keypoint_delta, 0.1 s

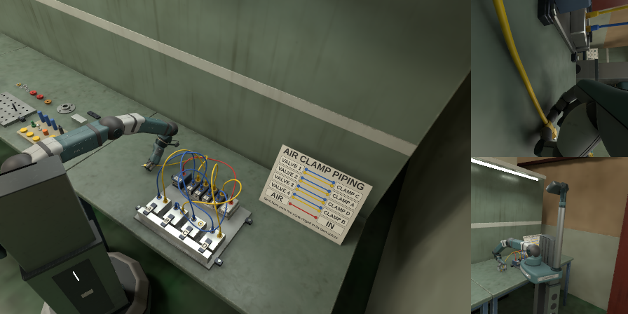R -360 1154 1074, -62 79 0, 1 0 -100, 3, tips 18 33 107, 19 58 108, 6 44 75. Base. Camera 1156, 6 70 72, 100 -9 0

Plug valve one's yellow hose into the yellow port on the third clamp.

R500501500500500496500500505t501503497i500496497m500500498 B500500500
